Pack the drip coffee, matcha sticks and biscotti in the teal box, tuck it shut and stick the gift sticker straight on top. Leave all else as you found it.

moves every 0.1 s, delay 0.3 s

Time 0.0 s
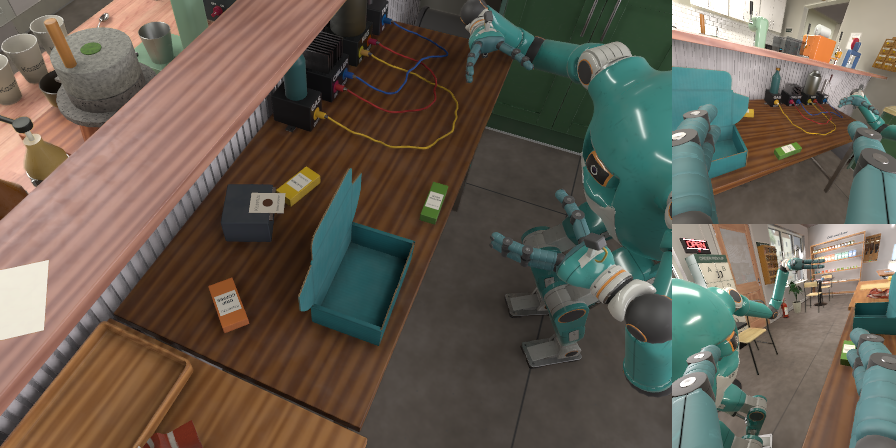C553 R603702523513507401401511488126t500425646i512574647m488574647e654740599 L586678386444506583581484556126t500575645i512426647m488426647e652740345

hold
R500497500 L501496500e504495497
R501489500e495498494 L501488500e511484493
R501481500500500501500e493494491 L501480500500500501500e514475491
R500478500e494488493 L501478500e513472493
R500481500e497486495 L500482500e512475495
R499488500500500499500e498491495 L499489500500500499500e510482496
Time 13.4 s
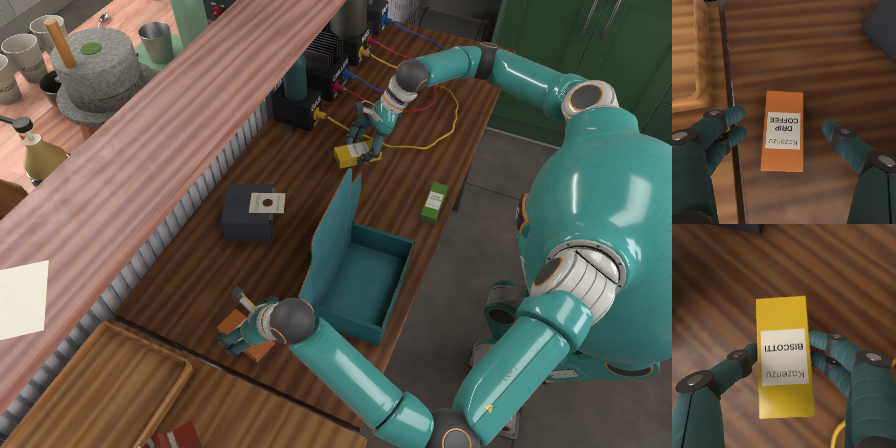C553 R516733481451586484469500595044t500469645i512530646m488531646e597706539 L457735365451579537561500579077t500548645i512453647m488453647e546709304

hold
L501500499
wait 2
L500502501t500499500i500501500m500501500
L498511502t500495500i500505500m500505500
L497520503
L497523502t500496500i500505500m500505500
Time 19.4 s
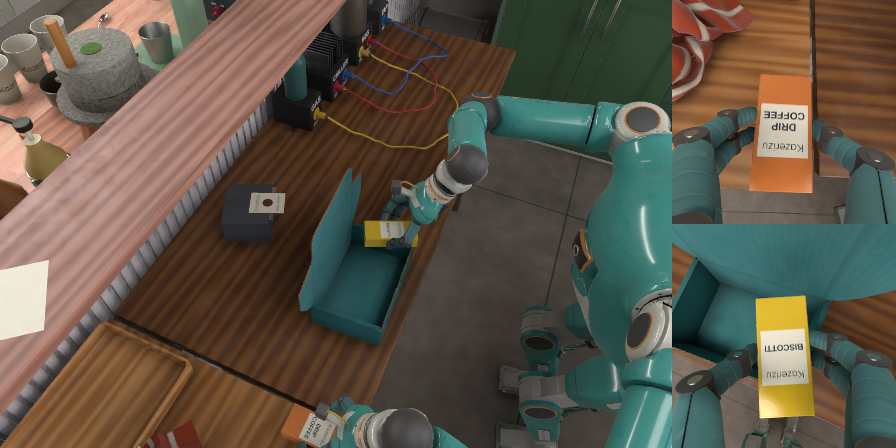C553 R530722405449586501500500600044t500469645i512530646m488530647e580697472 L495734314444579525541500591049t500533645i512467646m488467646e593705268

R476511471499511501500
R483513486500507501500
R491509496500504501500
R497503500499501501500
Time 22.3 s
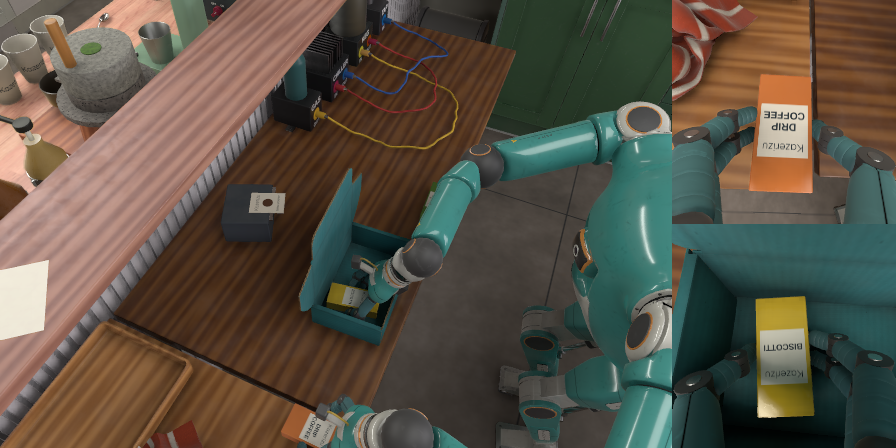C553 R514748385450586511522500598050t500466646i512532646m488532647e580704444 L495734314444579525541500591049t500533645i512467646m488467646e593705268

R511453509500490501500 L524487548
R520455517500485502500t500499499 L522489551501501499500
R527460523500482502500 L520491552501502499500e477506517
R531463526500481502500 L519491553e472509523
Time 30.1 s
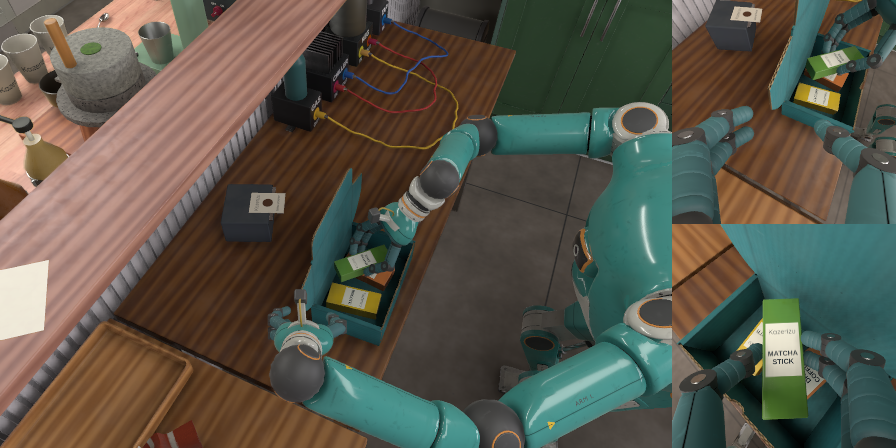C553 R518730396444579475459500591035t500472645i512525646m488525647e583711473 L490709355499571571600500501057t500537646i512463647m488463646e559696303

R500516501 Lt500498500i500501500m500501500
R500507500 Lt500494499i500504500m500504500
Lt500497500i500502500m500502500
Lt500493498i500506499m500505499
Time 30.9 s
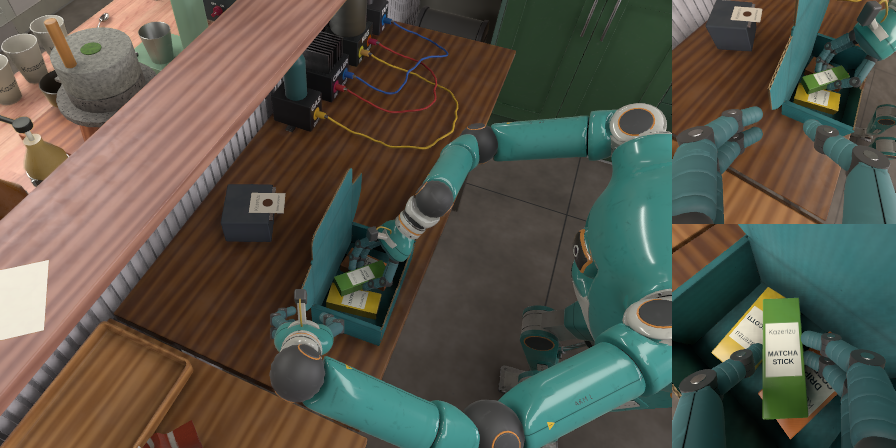C553 R518741396444579474458500591035t500472645i512525646m488525647e585717474 L490709355499571571600500501039t500528645i512472646m488471646e559696303

R500500500t500499500i500499500m500499500
R500499500t500498500i500501500m500501500
Rt500497500i500503500m500503500
R500495500t500497500i500504500m500504500
R500488500t500495500i500506500m500507500
R502479501t500497500
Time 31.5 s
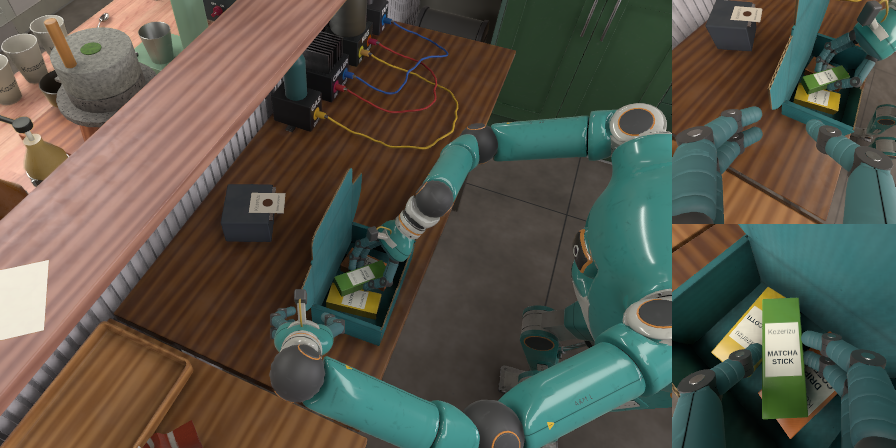C553 R518741396444579474458500591039t500470645i512526647m488526647e585717474 L490709355499571571600500501044t500531645i512470646m488470646e559696303

R505470502
R506469503
R506476504
R504486503
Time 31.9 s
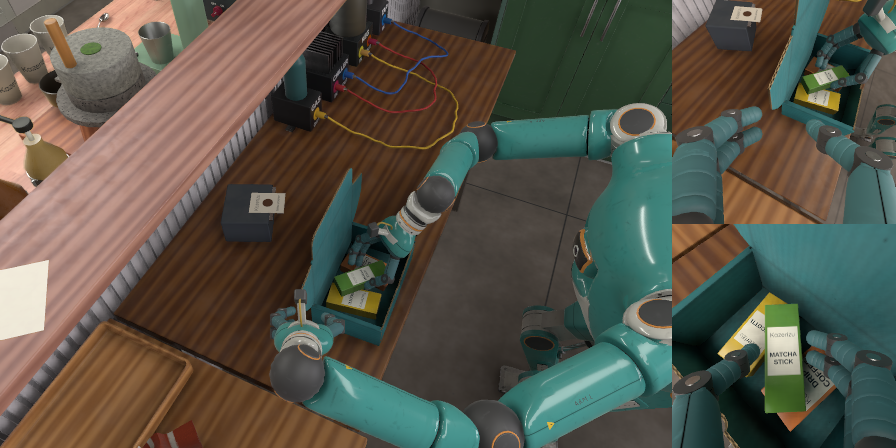C553 R519735396444579474458500591048t500466645i512532647m488532647e584713474 L490709355499571571600500501044t500531645i512470646m488470646e559696303

R502494501
Re500496502
hold
hold
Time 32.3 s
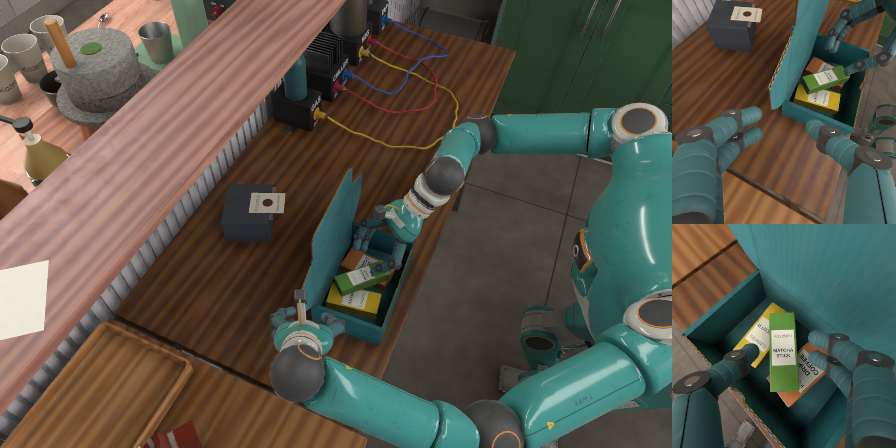C553 R521726397444579474458500591049t500466645i512532647m488533647e583710474 L490709355499571571600500501044t500531645i512470646m488470646e559696303

hold
hold
R505496510500497501500t500503500i500498500m500497499
R510491522500495501500i500497500
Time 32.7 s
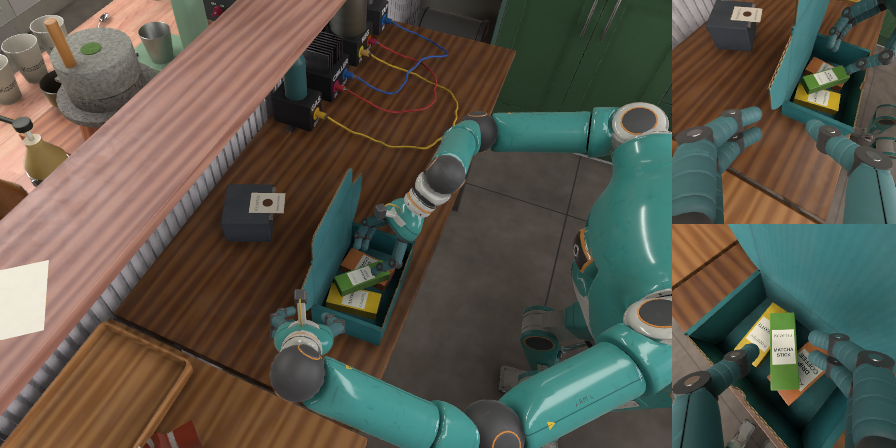C553 R521726397444579474458500591049t500466645i512532647m488533647e583709475 L490709355499571571600500501044t500531645i512470646m488470646e559696303

R515486534499493502500i500498500
R517484541499491502500t500504500i500497500m500497500
R518484545498489502500t500501500i500499500m500499500
R516485546498489502500t500499500e528498546
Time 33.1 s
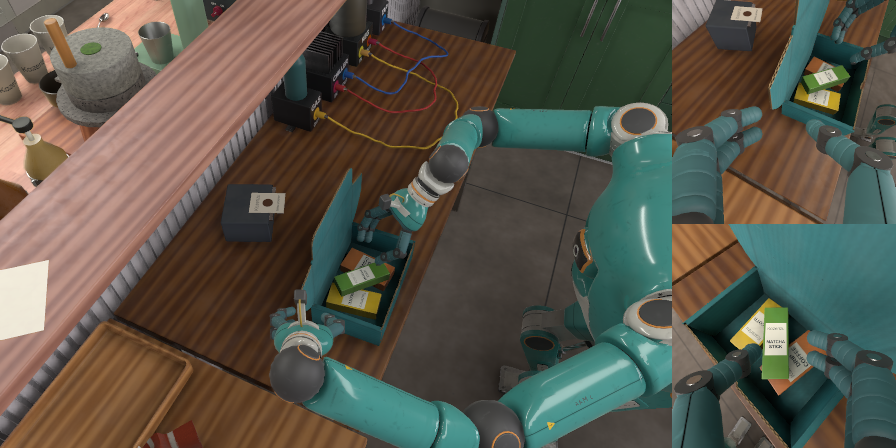C553 R525722406444577470452500588045t500469645i512530647m488531646e587710484 L490709355499571571600500501044t500531645i512470646m488470646e559696303

R514486547498489502500i500501500
R510486548498489502500t500499500
R502485546497488503500
R493486542498489503500
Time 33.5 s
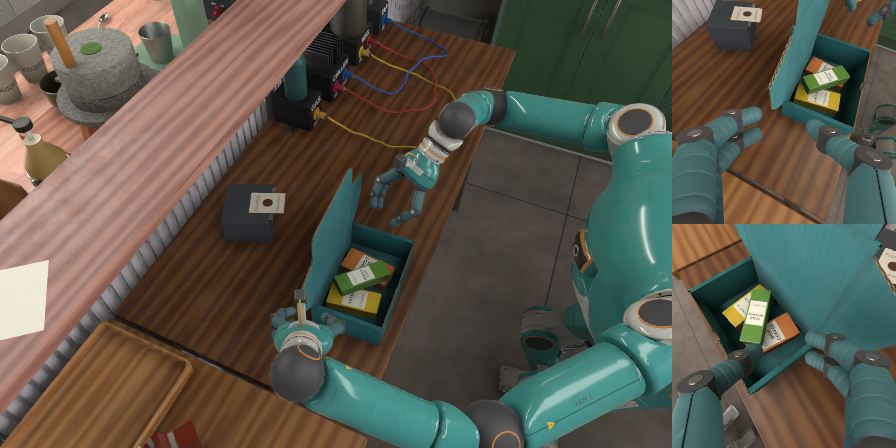C553 R531716425447575459439500579043t500469645i512529647m488529646e598709503 L490709355499571571600500501044t500531645i512470646m488470646e559696303

R487491530498491502500
R485496516499494501500
R490498506
hold
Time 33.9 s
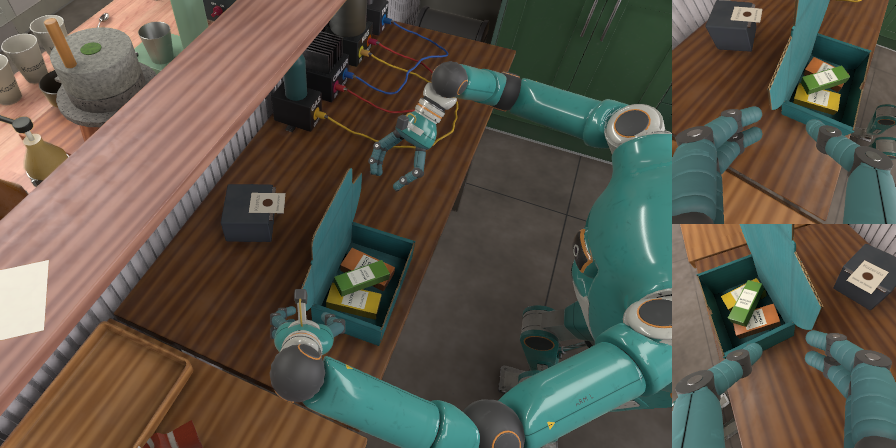C553 R529710442452571449427500569044t500469645i512530647m488529646e607709512 L490709355499571571600500501044t500531645i512470646m488470646e559696303

R500500500500500500500
hold
hold
R490503501500495500500t500504500i500496500m500496500 L491502505500504500500t500496500i500504500m500504500
R481505502500491500500t500505500i500495500 L483504512500509500500t500495500i500505500m500505500
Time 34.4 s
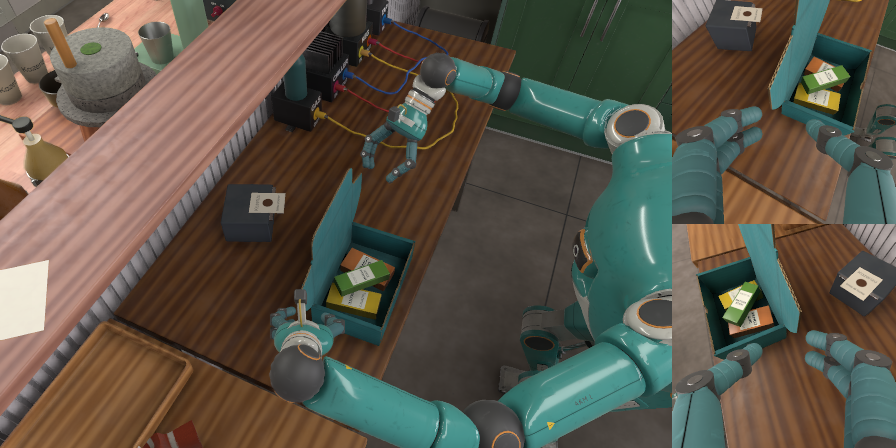C553 R527710444453571447426500567044t500469645i512530647m488529646e606708512 L490709355499571571600500501044t500531645i512470646m488470646e559696303

R476507496500491500500t500505500i500495500m500496500 L486506521500510500500
R477506487500493500500t500505500i500495500m500496500 L494506526500507501500t500495500i500505500m500505500
R484505481500496500500t500505500i500495500m500496500 L501505523500504501500t500496500i500504500m500505500
R491503481t500505500i500495500m500496500 L505503519t500496500i500504500
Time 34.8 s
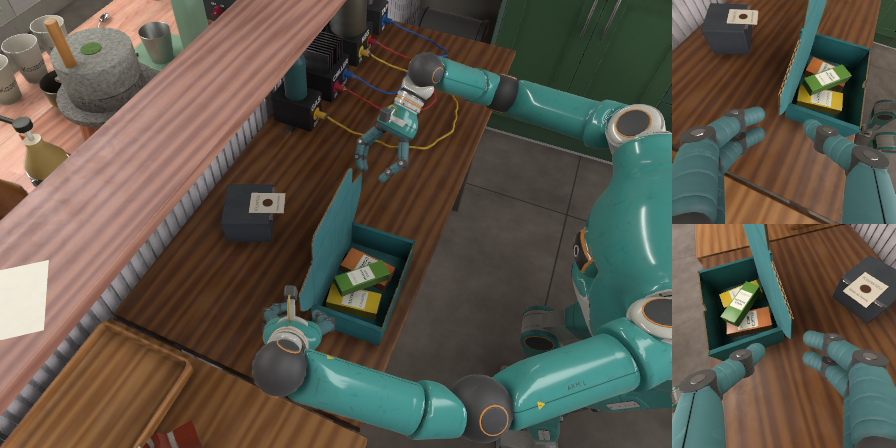C553 R520712443458571443419500559035t500473645i512526647m488526646e601708507 L486710360507571571600500491036t500527645i512474646m488474646e553690315

R496502489t500505500i500495500m500496500 L504502511t500496500i500504500m500504500
Rt500505500i500495500m500496500 L502501504t500496500i500504500m500504500
Rt500505500i500495500m500496500 Lt500496500i500504500m500504500
R500500500t500505500i500495500m500496500 Lt500496500i500504500m500504500
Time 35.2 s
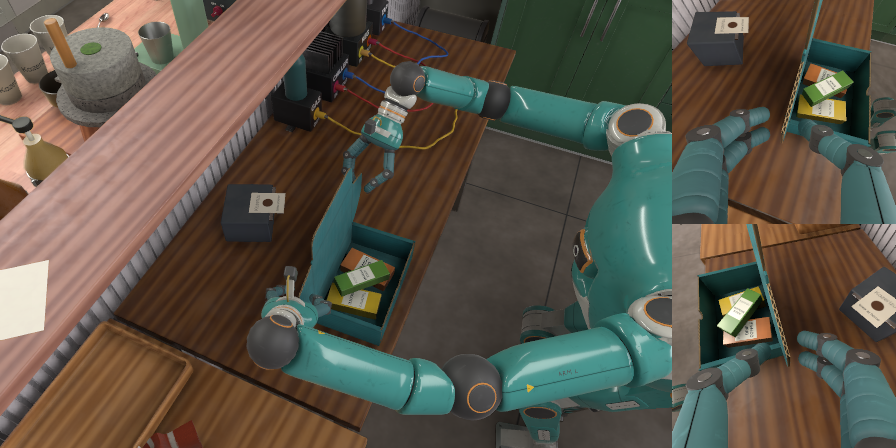C553 R516713436460571441417500556024t500479645i512520647m488521646e596708502 L487712368509571570599501487026t500522645i512479646m488479646e553692318

Rt500505500i500495500m500496500 Lt500496500i500504500m500504500
Rt500505500i500495500m500496500 Lt500496500i500504500m500504500
Rt500505500i500495500m500496500 Lt500496500i500504500m500504500
Rt500505500i500495500m500496500 Lt500496500i500504500m500504500
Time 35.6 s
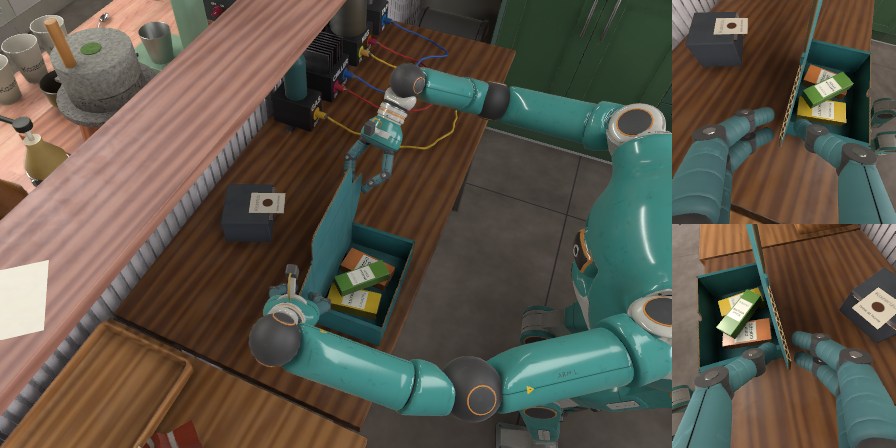C553 R516713436460571441417500556013t500486645i512514647m488517646e596708502 L487712368509571570599501487016t500517645i512484646m488484646e553692318

Rt500505500i500495500m500496500 Lt500496500i500504500m500505500
Rt500505500i500495500m500496500 Lt500496500i500505500m500505500
Rt500499500i500496500m500499500 Lt500496500i500505500m500505500
R500500500t500506497i500495498m500496498 L500500500500499500500t500498500i500505500m500502500
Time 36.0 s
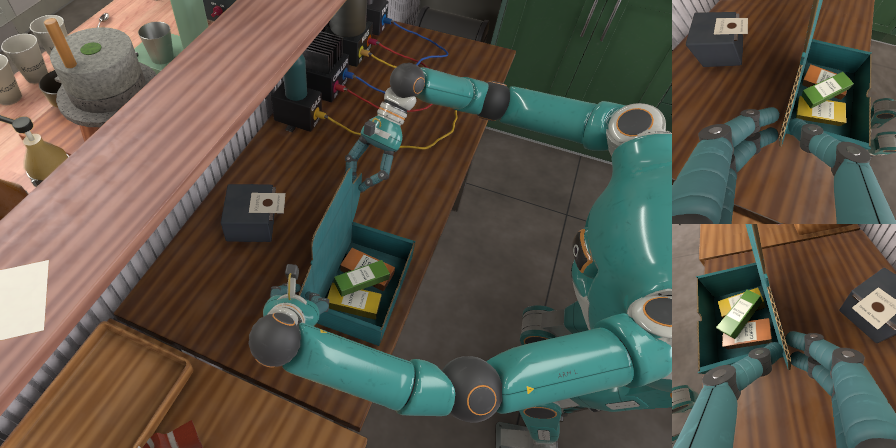C553 R516713436460571441417500556002t500491646i512508647m488512646e596708502 L487712368509571570599501487007t500512645i512488646m488489646e553692318

R502500498500504500500t500513493i500491495m500491496 L502500500500495500500t500501500i500505500m500500499
R505500496500509500500t500517491i500488494m500488495 L505500499500491500500t500494497i500503498m500505497
R508500495501513500500i500488494 L508500498500487500500t500488494i500507496m500511496
R509500494501516500500m500488495 L511500499500484499500t500483491i500510494m500514494
